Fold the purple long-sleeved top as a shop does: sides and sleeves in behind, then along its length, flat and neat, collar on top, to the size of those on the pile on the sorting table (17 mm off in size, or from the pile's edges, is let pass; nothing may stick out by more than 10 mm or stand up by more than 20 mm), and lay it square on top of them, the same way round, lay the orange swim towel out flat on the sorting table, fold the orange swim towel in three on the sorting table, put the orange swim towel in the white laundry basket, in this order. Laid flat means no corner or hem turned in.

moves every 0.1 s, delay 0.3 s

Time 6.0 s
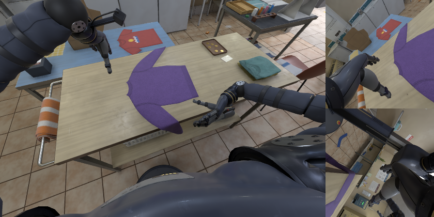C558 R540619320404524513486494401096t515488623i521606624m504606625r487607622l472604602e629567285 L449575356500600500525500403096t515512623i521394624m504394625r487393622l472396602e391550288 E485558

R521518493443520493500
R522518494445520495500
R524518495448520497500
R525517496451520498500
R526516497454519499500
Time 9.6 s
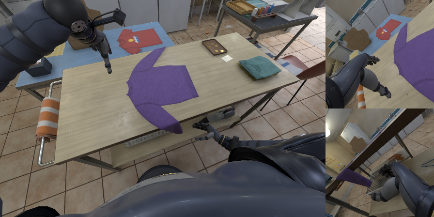C558 R551671319402517495495500600067t515506624i521588625m504588625r488589622l473591608e620595273 L449575356500600500525500403096t515512623i521394624m504394625r487393622l472396602e391550288 E485558

R492501501
R484503502
R475504503
R469504503
R466502502
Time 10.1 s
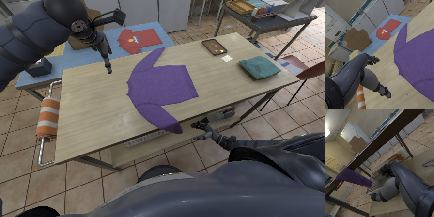C558 R548672319402518495495500600067t515506624i521588625m504588625r488589622l473591608e620596273 L449575356500600500525500403096t515512623i521394624m504394625r487393622l472396602e391550288 E485558

R467501500
R474501500500500500500
R482500500
R491500500
hold
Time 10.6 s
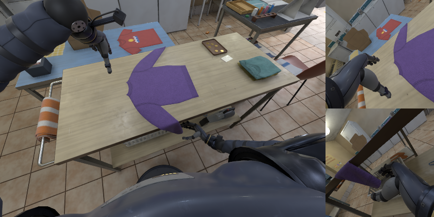C558 R532673320402517495495500600067t515506624i521588625m504588625r488589622l473591608e615602273 L449575356500600500525500403096t515512623i521394624m504394625r487393622l472396602e391550288 E485558

hold
R500500499t500504500i500496500m500496500r500496500l500494501
Rt500505500i500495500m500495500r500495500l500493501
Ri500495500m500495500r500495500l500494500
Rt500504500i500495500m500495500r500495500l500495500
Rt500504500i500495500m500495500r500495500l500496500
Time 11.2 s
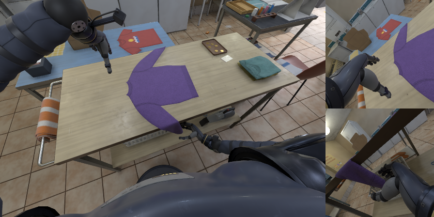C558 R528673320402517495495500600066t515506624i521587625m504587625r488588622l473589609e613604273 L449575356500600500525500403096t515512623i521394624m504394625r487393622l472396602e391550288 E485558

Rt500504500i500495500m500495500r500495500l500495500
Rt500504500i500495500m500495500r500495500l500495500
Rt500504500i500495500m500495500r500495500l500495500
Rt500504500i500495500m500495500r500495500l500495500
Rt500504500i500495500m500495500r500495500l500495500
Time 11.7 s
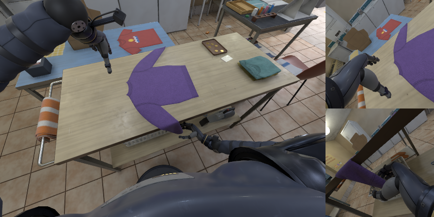C558 R528673320402517495495500600049t515514624i521578625m504578625r488579622l473579609e613604273 L449575356500600500525500403096t515512623i521394624m504394625r487393622l472396602e391550288 E485558

Rt500504500i500495500m500495500r500495500l500495500
Rt500505500i500495500m500495500r500495500l500495500
Rt500505500i500495500m500495500r500495500l500495500
Rt500505500i500495500m500495500r500495500l500495500
Rt500505500i500495500m500495500r500495500l500495500
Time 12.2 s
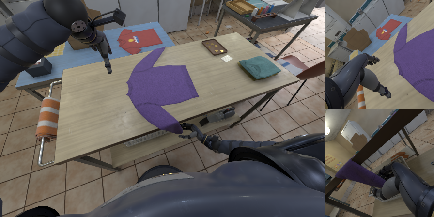C558 R528673320402517495495500600037t515519625i521571625m504571625r488572622l473571609e613604273 L449575356500600500525500403096t515512623i521394624m504394625r487393622l472396602e391550288 E485558

Rt500505500i500495500m500495500r500495500l500495500
Rt500505500i500495500m500495500r500495500l500495500
Rt500505500i500495500m500495500r500495500l500495500
Rt500505500i500495500m500495500r500495500l500495500
Rt500506500i500494500m500495500r500495500l500495500
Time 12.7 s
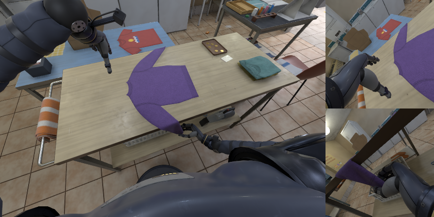C558 R528673320402517495495500600021t515527625i521563625m504562625r488563622l472563609e613604273 L449575356500600500525500403096t515512623i521394624m504394625r487393622l472396602e391550288 E485558

Rt499506500i500494500m500495500r500495500l500495500
Rt499506500i500494500m500494500r500495500l500495500
Rt500506500i500494500m500494500r500494500l500495500
Rt500506500i500494499m500494500r500494500l500495500
Rt500507499i500494498m500494499r500494500
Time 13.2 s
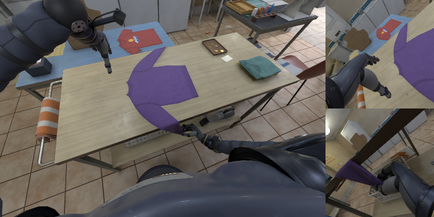C558 R528673320402517495495500600004t515535625i521554626m504555626r488555622l472555609e613604273 L449575356500600500525500403096t515512623i521394624m504394625r487393622l472396602e391550288 E485558

Rt500508499i500496499m500498499
Rt502520493i499489496m500494496
Rt504533485i498482492m501490494
Rt505542477i497476488m501486492
hold
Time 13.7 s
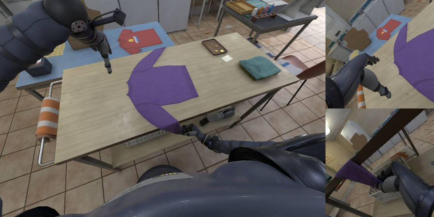C558 R528673320402517495495500600000t515537626i522552626m504552627r488547622l472549609e613604273 L449575356500600500525500403096t515512623i521394624m504394625r487393622l472396602e391550288 E485558

hold
hold
hold
hold
Rt504540478
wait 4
Re500497506
Re499495513
Re499494516
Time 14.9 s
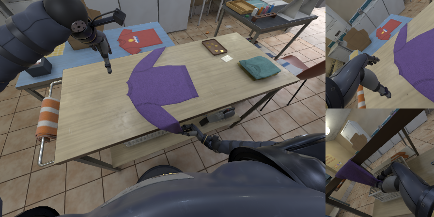C558 R528673320402517495495500600000t516538625i521551626m509552627r488547622l472549609e613604273 L449575356500600500525500403096t515512623i521394624m504394625r487393622l472396602e391550288 E485558

R500500500e499495515
Re498495515
Re497495516
R501498497499500500500e500493513
R503493489497500499500
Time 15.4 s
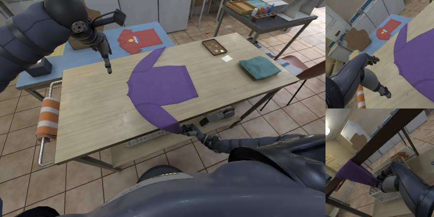C558 R528674320402517496495500600000t516538625i521551626m509552627r488547622l472549609e613602278 L449575356500600500525500403096t515512623i521394624m504394625r487393622l472396602e391550288 E485558

R505486480495500499500
R507478473494500499500
R507473474492500498500
R505469482490500497500
R503466490488499497500
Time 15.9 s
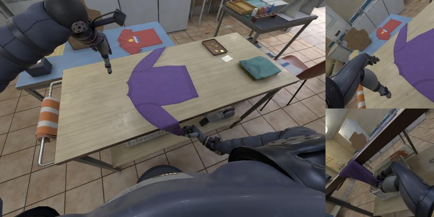C558 R529671316402518495496504600000t516538625i521551626m509552627r488547622l472549609e616597282 L449575356500600500525500403096t515512623i521394624m504394625r487393622l472396602e391550288 E485558

R503463495486499497500
R503460498484500496500
R503459499484500496500
R502459502484499496500
R502460506484499496500
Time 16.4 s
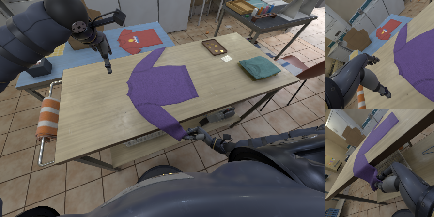C558 R532656307403522491496521598000t516538625i521551626m509552627r488547622l472549609e627578279 L449575356500600500525500403096t515512623i521394624m504394625r487393622l472396602e391550288 E485558

R501461511484500496500
R500462516484500496500
R500465520484500496500
R500470521485500496500
R499473521486501497500
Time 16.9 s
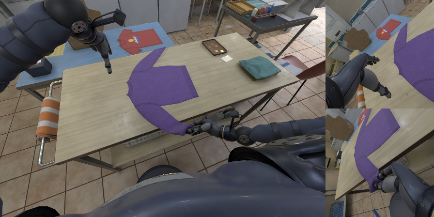C558 R533633309405526484500552585000t516538625i521551626m509552627r488547622l472549609e634554278 L449575356500600500525500403096t515512623i521394624m504394625r487393622l472396602e391550288 E485558

R499475523486501497500
R499476526485502497500
R498477530485503497500
R498478533485504497500
R498480536485504496500
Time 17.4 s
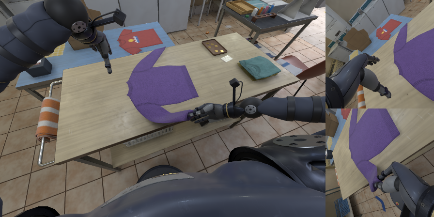C558 R534617320406527477505573568000t516538625i521551626m509552627r488547622l472549609e634545276 L449575356500600500525500403096t515512623i521394624m504394625r487393622l472396602e391550288 E485558

R498483537485503496500
R498487531487502497500
R498491523491502498500
R499496512
R500499503499500500500
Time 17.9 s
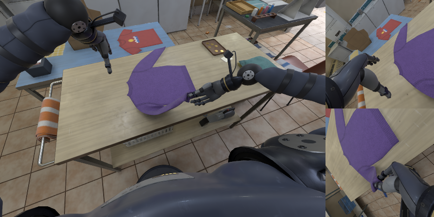C558 R533606336407527476513587547000t516539625i521551626m509552627r488547622l472549609e632554283 L449575356500600500525500403096t515512623i521394624m504394625r487393622l472396602e391550288 E485558

hold
hold
R500500500
hold
hold
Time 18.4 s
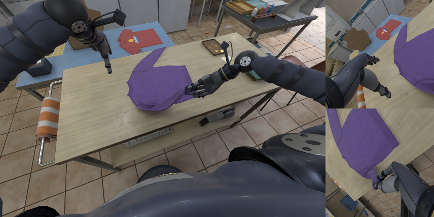C558 R532603344407526475516592536000t516539625i521551626m509552627r488547622l472549609e629560288 L449575356500600500525500403096t515512623i521394624m504394625r487393622l472396602e391550288 E485558

hold
hold
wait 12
R497500506497502498500e496502508
R493500512493503496500
R489500519490503495500
